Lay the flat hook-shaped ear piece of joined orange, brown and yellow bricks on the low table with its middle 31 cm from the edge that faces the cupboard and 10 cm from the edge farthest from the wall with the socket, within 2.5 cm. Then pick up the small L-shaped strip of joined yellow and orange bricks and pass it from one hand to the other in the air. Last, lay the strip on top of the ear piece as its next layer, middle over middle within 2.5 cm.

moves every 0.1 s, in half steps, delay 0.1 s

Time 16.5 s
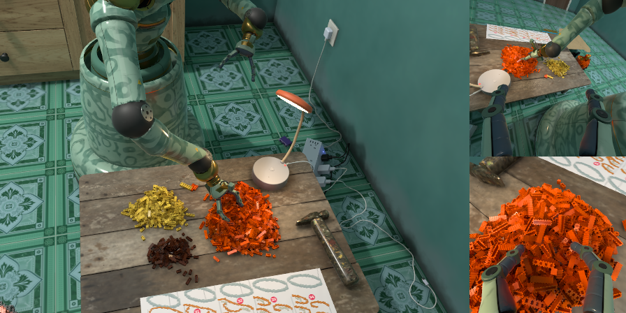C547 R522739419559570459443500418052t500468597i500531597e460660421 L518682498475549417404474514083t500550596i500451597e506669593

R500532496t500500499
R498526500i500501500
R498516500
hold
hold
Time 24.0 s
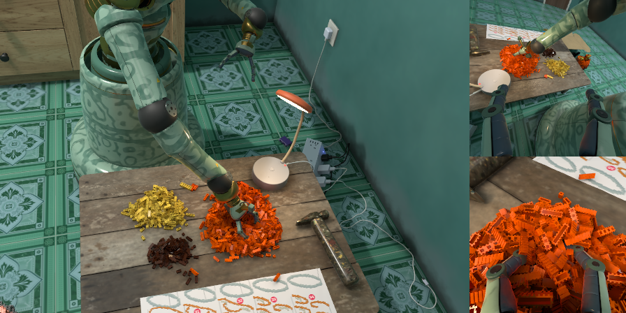C547 R536745409559570459442500418033t500477597i500521597e471666432 L518682498475549417404474514083t500550596i500451597e506669593

Ri500501500
hold
Ri500501500
hold
Rt500499499i500502500
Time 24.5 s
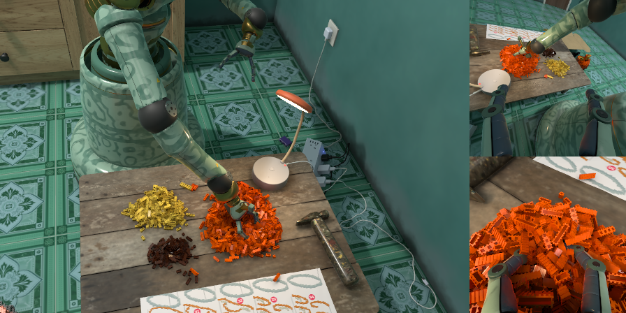C547 R536745409559570459442500418033t500478597i500521597e471666432 L518682498475549417404474514083t500550596i500451597e506669593

hold
hold
hold
hold
hold
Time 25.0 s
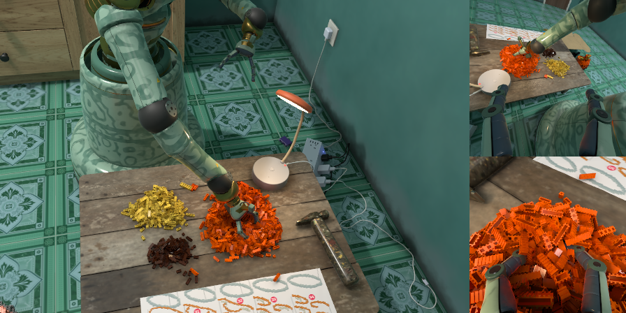C547 R536745409559570459442500418034t500477596i500521596e471666432 L518682498475549416404474514083t500550596i500451597e506669593

Ri500503501
hold
Rt500500501
Ri500503501
hold
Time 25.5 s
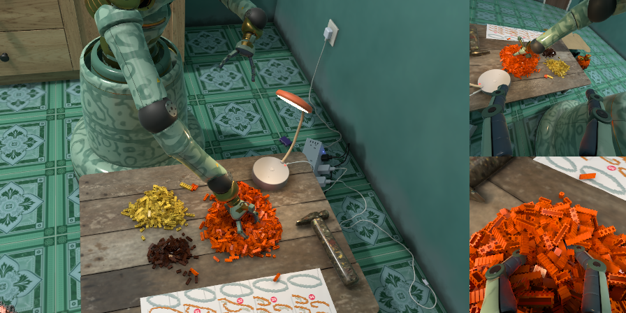C547 R536745410559570459442500418034t500477597i500521597e471666432 L518682498475549417404474514083t500550596i500451597e506669593

hold
Ri500504501
hold
hold
Ri500504500
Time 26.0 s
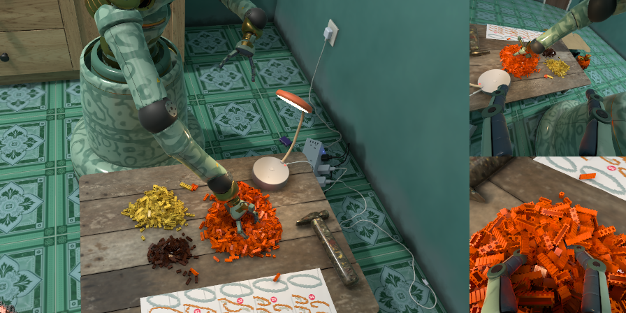C547 R536745410559570459442500418034t500477597i500522597e471666432 L518682498475549417404474514083t500550596i500451597e506669593

Rt500501499
hold
hold
hold
hold
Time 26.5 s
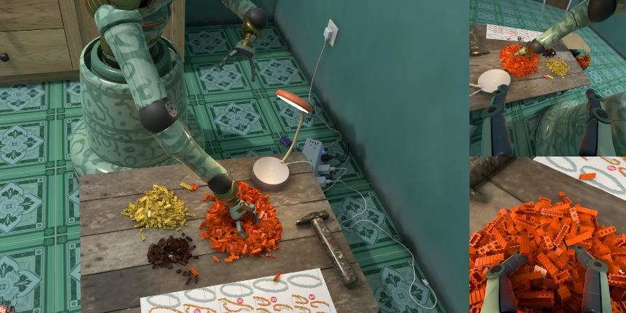C547 R536745410559570459442500418034t500478596i500523597e471666432 L518682498475549416404474514083t500550596i500451597e506669593

Rt500499500
hold
R496494502t500499501
R494486503
R489476507i500501500
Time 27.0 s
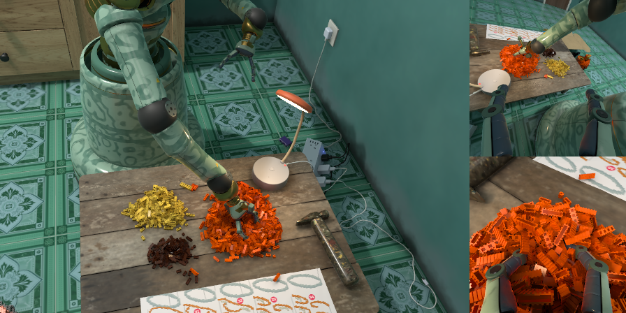C547 R536745410559570459442500418037t500477596i500525597e471666431 L518682498474549417404474514083t500550596i500451597e506669593

R483464510t500497500i500502500
R479460512500498500500t500485500i500513500
R474462516500494500500t500476500i500524500
R477472514500488500500t500479500
R483482508500480500500
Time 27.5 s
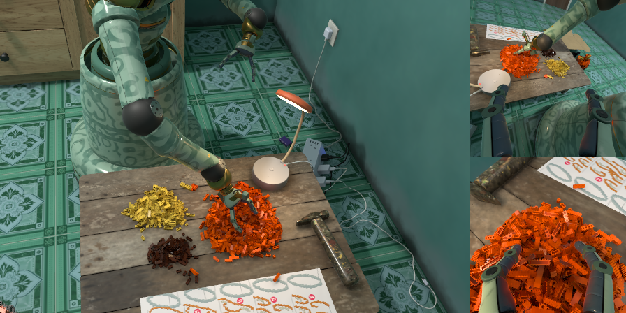C547 R530736413560570461445500417071t500459598i500541598e465659422 L518682498475549417404474514083t500550596i500451597e506669593

R487488505500476500500t500494499
R490490503500472498500
R492494501500472498500
R492498499500474500500
R496510500500480500500e504502500
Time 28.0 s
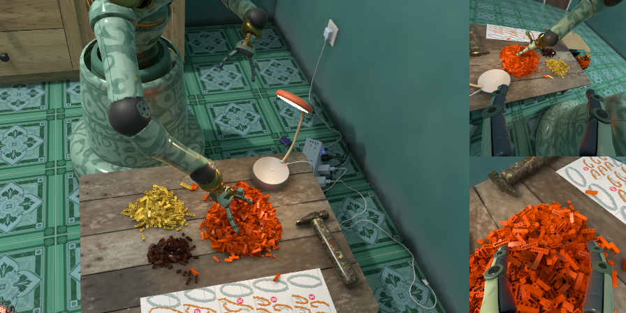C547 R528734414568569476466500406084t500450596i500549597e459655418 L518682498475549417404474514083t500550596i500451597e506669593

R500522500500488500500e513514511
R504530500
R504536500
R504534500
R500528500t500501500
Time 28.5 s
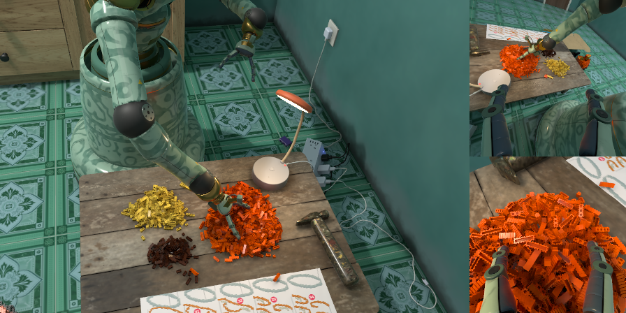C547 R528742414569570481474500404084t500450596i500549597e460660422 L518682498475549417404474514083t500550596i500451597e506669593

R498520500
R498514500
R498508502t500503501
R498506502t500505502i500496501
Ri500494502
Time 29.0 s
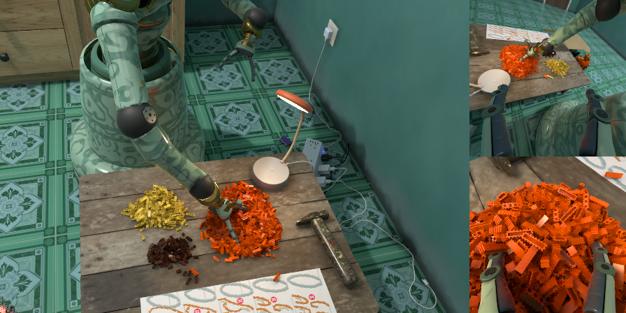C547 R529745414570569481473500404084t500447595i500554595e461665425 L518682498475549417404474514083t500550596i500451597e506669593

Rt500506503i500493503
Ri500492504
Rt500505502i500491504
hold
Ri500493503
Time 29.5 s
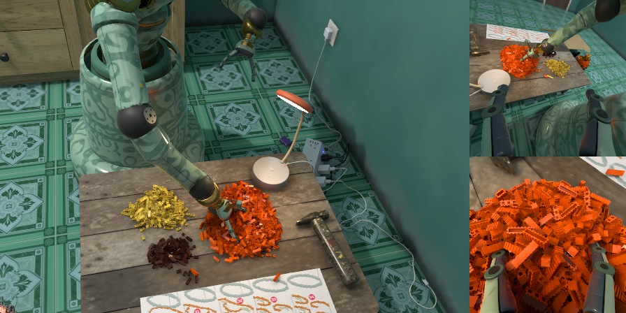C547 R529746414569570481473500404084t500450596i500551596e461665426 L518682498475549417404474514083t500550596i500451597e506669593

hold
hold
R500500502i500493502
R500502502
hold
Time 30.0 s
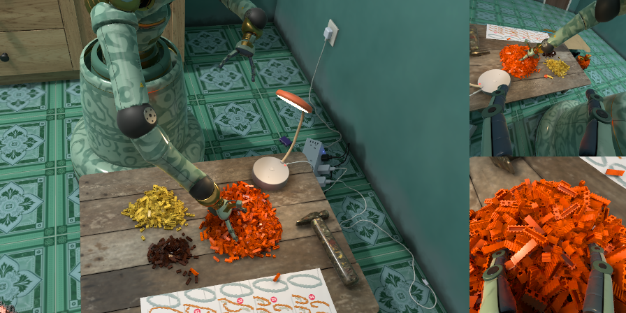C547 R529746414569569481473500404084t500451596i500550597e461665426 L518682498475549417404474514083t500550596i500451597e506669593

R500504502t500507501i500492501
Rt500506500i500494500
hold
Rt500508501i500492501
Ri500490502
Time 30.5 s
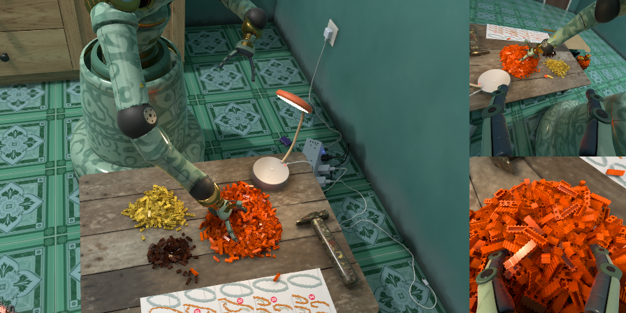C547 R529746414570569481473500404084t500450595i500550594e461666426 L518682498474549417404474514083t500550596i500451597e506669593

Rt500509502
Ri500489503
Ri500489503
Rt500509502
Rt500508502
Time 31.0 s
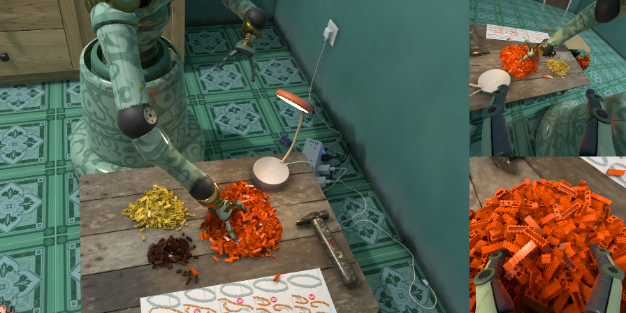C547 R529746414570569481473500404084t500451594i500549594e461666426 L518682498475549416404474514083t500550596i500451597e506669593

Rt500507503i500489504
Rt500512504i500481505
Rt500517504i500474504
Rt500518503i500474503
Rt500517503i500475503
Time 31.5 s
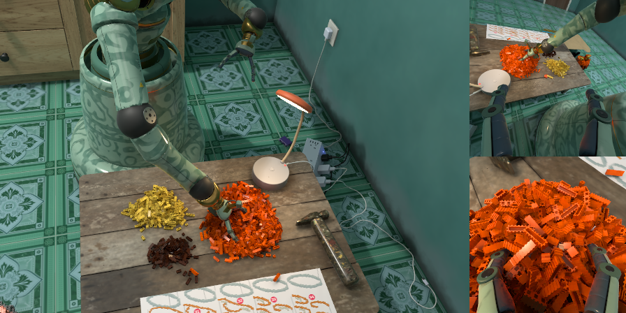C547 R529746413570569481473500404084t500453596i500547595e461666426 L518682498475549416404474514083t500550596i500451597e506669593

hold
Ri500477502
hold
hold
Rt500516502i500478502
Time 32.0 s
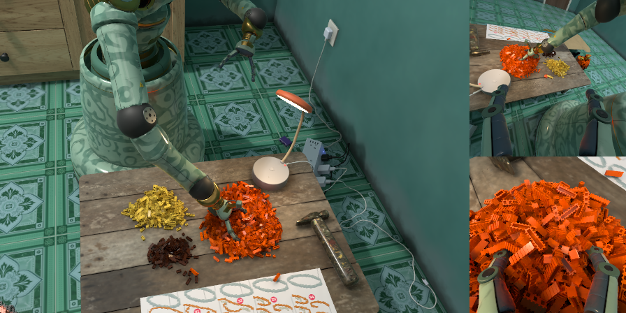C547 R529746413570569481473500404078t500455596i500543596e461666426 L518682498474549416404474514083t500550596i500451597e507669593

hold
hold
hold
hold
hold
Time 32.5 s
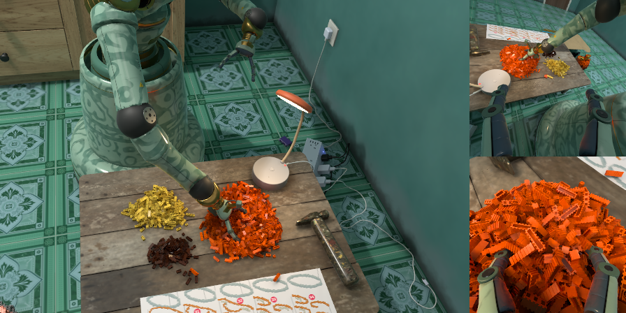C547 R529746413570569481473500404077t500456596i500543596e461666426 L518682498475549416404474514083t500550596i500451597e507669593

hold
hold
hold
hold
hold
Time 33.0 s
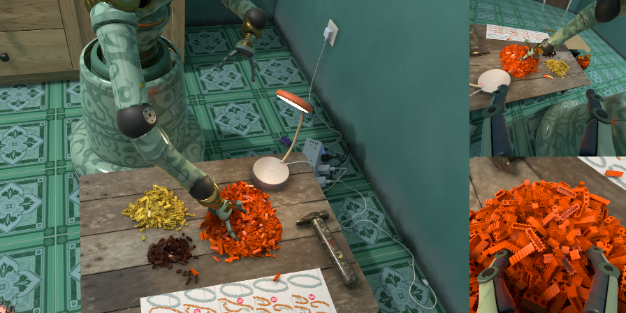C547 R529746413570569481473500404077t500456596i500543596e461666426 L518682498475549416404474514083t500550596i500451597e507669593

hold
hold
hold
hold
hold
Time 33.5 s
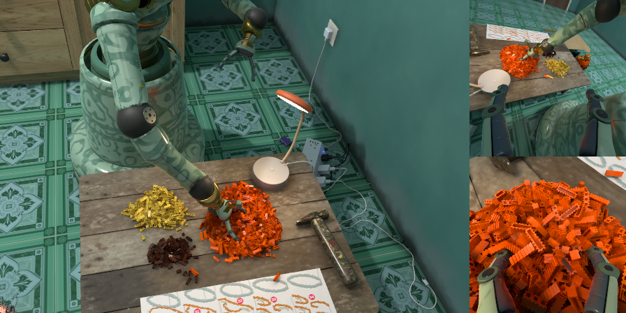C547 R529746413570569481473500404077t500456596i500543596e461666426 L518682498475549416404474514083t500550596i500451597e507669593

hold
hold
hold
hold
hold
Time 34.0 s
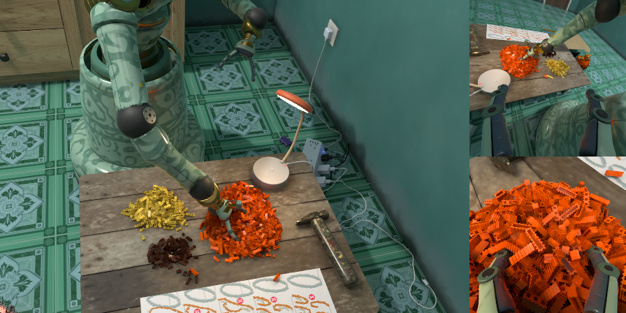C547 R529746413570569481473500404077t500456596i500543596e461666426 L518682498475549416404474514083t500550596i500451597e507669593

hold
hold
hold
hold
hold
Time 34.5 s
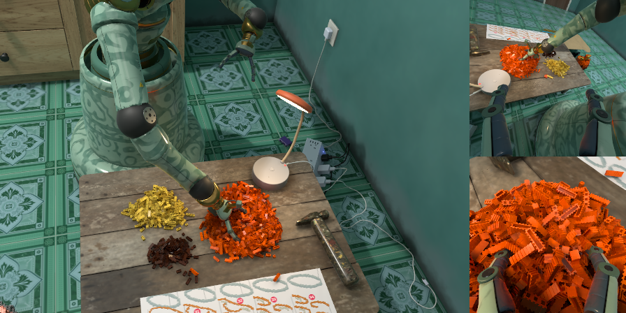C547 R529746413570569481473500404077t500456596i500543596e461666426 L518682498475549416404474514083t500550596i500451597e507669593

hold
hold
hold
hold
hold
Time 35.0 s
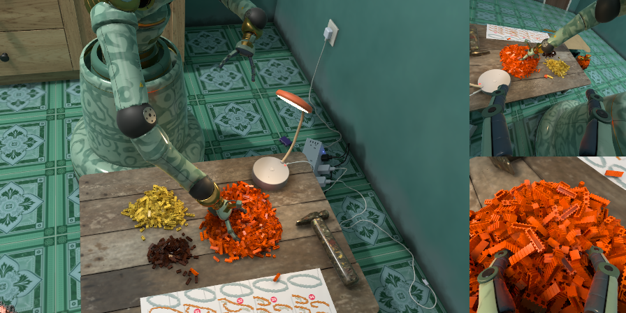C547 R529746413570569481473500404077t500456596i500543596e461666426 L518682498475549416404474514083t500550596i500451597e507669593

R500504504t500517501i500475501
R500502504t500518502i500473501
Rt500518501
Rt500518501i500473500
hold
